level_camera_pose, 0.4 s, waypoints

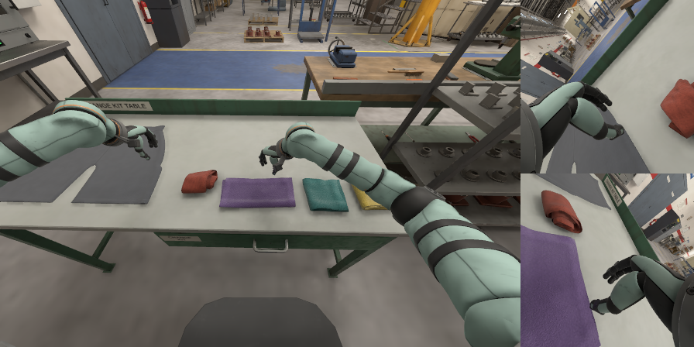R 31 457 424, -3 100 -1, -62 -1 78, 43, tips 12 11 104, 17 68 105, 3 67 105. L -346 367 414, 0 100 8, 0 8 -100, 39, tips 12 -13 104, 18 -65 105, 3 -65 105. Base. Head 0 42. Camera 752, 0 76 65, 100 0 0
R508614356497600499438499578043t500500500i500500500m500500500 L413592353500600508500508400039t500500500i500500500m500500500 B500500500 E500500

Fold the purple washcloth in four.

R492616350498600501410497544048t500498500i500501500m500502500 L413592353500600508500508400040 E499500
